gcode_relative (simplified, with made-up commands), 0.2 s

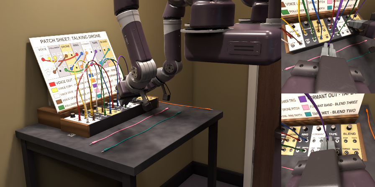R 532 -106 70, 78 14 -60, 18 -98 0, 6. L 436 76 104, 69 -37 -62, -46 -89 1, 6. Base. Camera -299 953 409, 58 -78 -24, -80 -59 -3

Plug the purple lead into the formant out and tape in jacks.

T1 G91 G1 X-1.0 Y-2.2 Z-0.7 A0.0 B0.0 C0.0 S0.0
T2 G91 G1 X0.0 Y0.0 Z0.0 A0.0 B0.0 C0.0 S0.0
